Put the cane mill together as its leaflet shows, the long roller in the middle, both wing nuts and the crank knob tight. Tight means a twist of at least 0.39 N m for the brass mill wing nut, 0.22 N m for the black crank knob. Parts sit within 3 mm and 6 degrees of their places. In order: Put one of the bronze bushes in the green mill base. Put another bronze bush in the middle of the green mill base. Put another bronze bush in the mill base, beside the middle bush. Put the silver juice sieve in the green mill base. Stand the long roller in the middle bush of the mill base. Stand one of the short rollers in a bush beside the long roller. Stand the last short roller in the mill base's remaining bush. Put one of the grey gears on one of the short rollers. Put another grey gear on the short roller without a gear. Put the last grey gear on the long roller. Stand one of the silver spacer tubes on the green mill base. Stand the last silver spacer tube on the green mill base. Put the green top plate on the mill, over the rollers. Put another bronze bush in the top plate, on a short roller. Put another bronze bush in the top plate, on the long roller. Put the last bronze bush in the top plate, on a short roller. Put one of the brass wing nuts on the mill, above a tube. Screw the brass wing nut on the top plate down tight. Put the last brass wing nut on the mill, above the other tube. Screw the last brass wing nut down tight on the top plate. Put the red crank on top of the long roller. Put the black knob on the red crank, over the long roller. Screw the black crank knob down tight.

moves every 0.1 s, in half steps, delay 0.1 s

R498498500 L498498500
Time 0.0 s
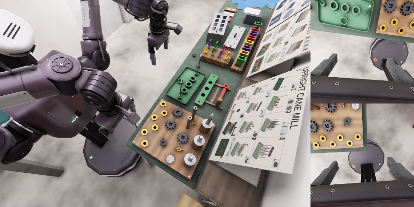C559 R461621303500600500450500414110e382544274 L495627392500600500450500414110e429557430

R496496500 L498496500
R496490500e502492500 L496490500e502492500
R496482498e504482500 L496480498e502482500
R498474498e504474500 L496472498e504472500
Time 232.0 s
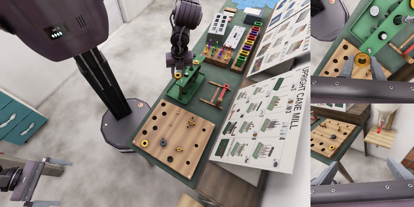C559 R409640258582557495494500400110e308552305 L519640377500600500600500500035e529547446

L560458568
L558462570500502500500
L558474568500504500500
L552488562e466468532
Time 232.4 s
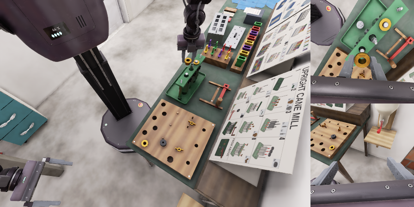C559 R409640258582557495494500400110e308552305 L532632392499600499600500497035e518542461

L532506538e488468508
L514520514e504484492
L504516502
hold
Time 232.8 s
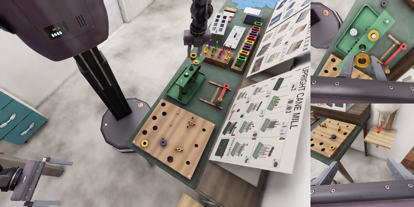C559 R409640258582557495494500400110e308552305 L537635396499600500600501497035e516538462

hold
L496498504
hold
hold
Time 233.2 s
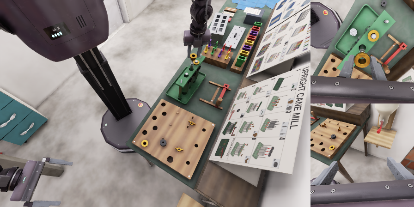C559 R409640258582557495494500400110e308552305 L536635397500600500600500497035e516537462

L498498500
L496498498
hold
L498500502
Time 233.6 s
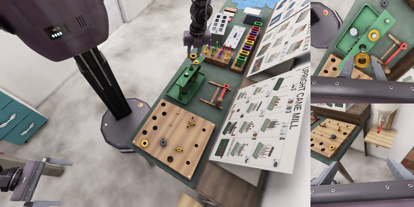C559 R409640258582557495494500400110e308552305 L536635396500600500600500497035e516538462

hold
hold
L500500502500502500500
L502502502502502498500
L502504500
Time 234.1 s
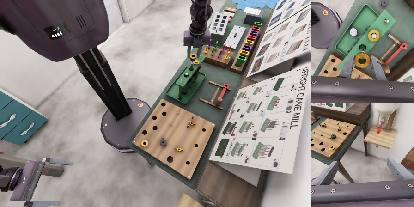C559 R409640258582557495494500400110e308552305 L537635396500600500600500496035e517538461

L500506500
L498508502
L498510502
L498510502
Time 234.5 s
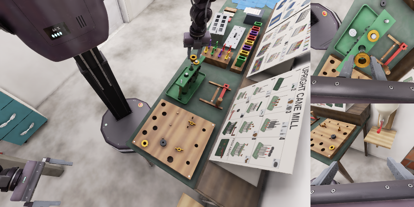C559 R409640258582557495494500400110e308552305 L537637396500600501600500496035e517538461

L498510502
L498508502
L498508500
L500508500
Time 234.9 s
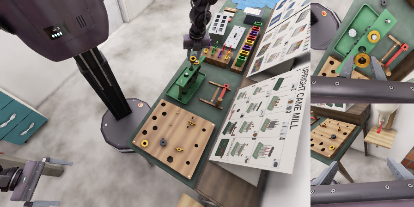C559 R409640258582557495494500400110e308552305 L537640396500600501600500496035e518538460

L500510502
L498510502
L498508502
L498508502
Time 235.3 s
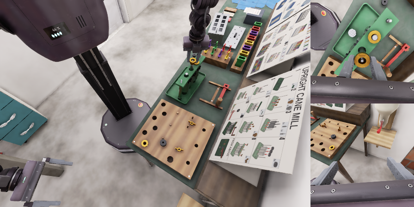C559 R409640258582557495494500400110e308552305 L537642396500600501600500496035e519539459

L498510502
L498510502
L500508502
L500508502
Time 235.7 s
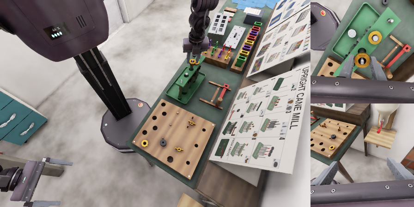C559 R409640258582557495494500400110e308552305 L537645396500600500600500496035e520539458

L498510502
L498510502
L500510502
L500508502
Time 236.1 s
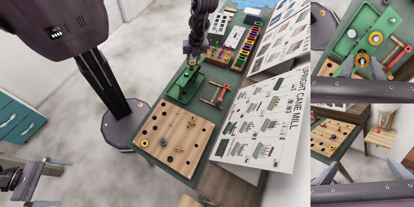C559 R409640258582557495494500400110e308552305 L537647396500600500600500496035e520539458

L498508502
L498510502
L498510502
L500508502
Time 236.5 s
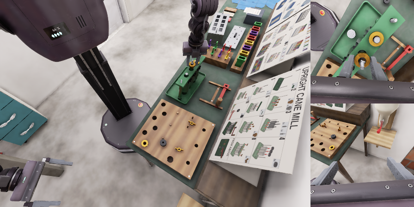C559 R409640258582557495494500400110e308552305 L537649396500600500600500496035e521540457

L500508502
L498510502
L498510502
L498510502
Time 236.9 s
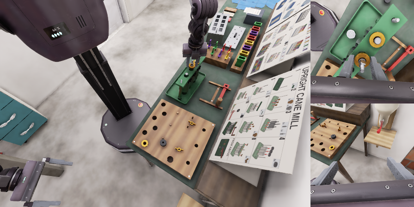C559 R409640258582557495494500400110e308552305 L537652396500600500600500496035e522540456

L498510502
L498508502
L500508502
L500510502
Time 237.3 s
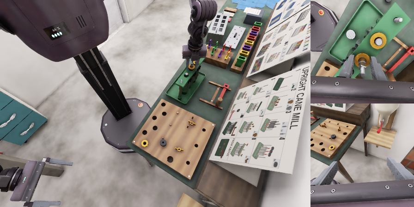C559 R409640258582557495494500400110e308552305 L537654396500600500600500496035e523541455

L500510502
L498508502
L498508502
L500508502
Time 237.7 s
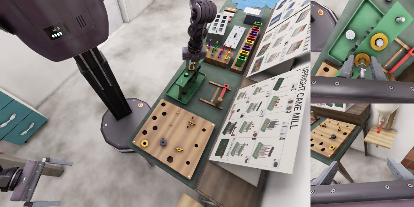C559 R409640258582557495494500400110e308552305 L537656396500600501600500496035e524542454

hold
L500498502
hold
hold
